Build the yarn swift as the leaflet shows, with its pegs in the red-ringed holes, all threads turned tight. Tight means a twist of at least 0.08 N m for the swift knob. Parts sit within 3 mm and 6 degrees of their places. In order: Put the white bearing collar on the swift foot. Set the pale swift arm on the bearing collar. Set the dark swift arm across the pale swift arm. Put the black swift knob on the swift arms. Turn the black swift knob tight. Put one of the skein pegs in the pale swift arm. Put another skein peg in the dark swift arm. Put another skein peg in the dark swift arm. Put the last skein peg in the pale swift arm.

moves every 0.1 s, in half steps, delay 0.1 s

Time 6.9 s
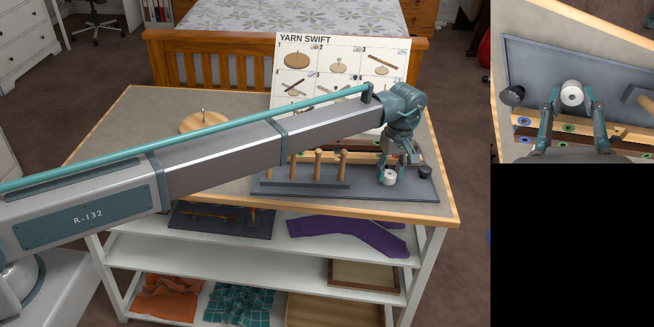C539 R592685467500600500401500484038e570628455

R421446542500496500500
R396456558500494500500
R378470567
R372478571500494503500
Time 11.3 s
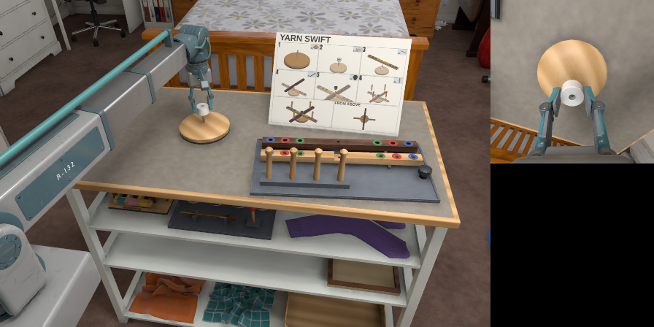C539 R460674541500600500406500467038e450616518

R500544500
R500528500
R500516500500500500516
hold
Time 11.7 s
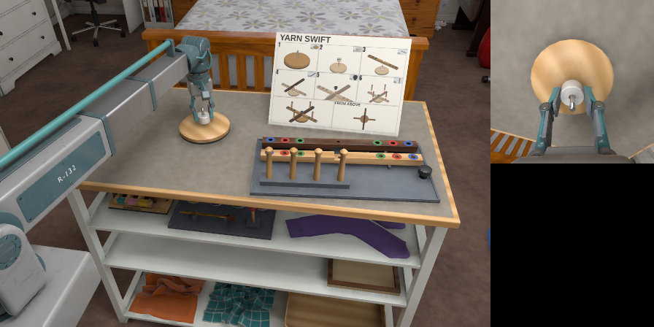C539 R460681541500600500406500467038e450623518

hold
hold
hold
hold
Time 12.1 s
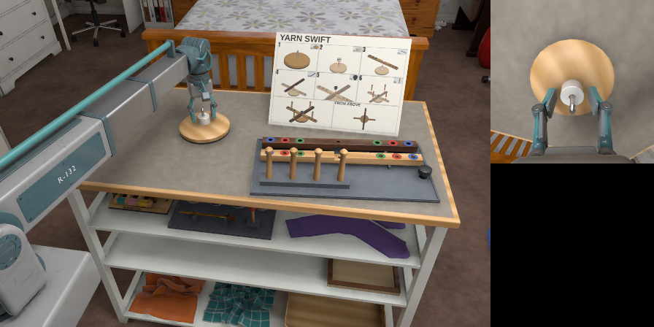C539 R460681541500600500406500467054e450624518

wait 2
R501488498500496500500
R507476492500492500500
R523464477500484500500
R542462457500476500500
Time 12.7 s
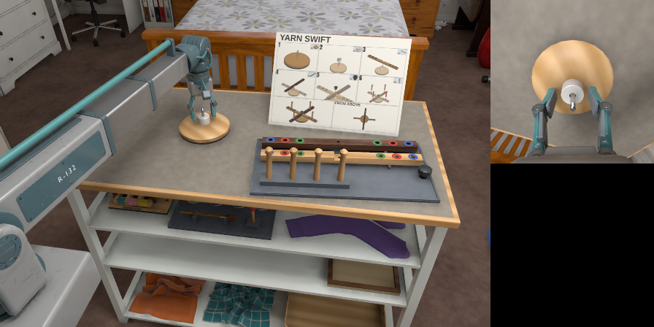C539 R460679541500600500407500465055e450623518

R566470436500466500500
R584482419500460500488
R594492410500458500500
R598500405500460500500
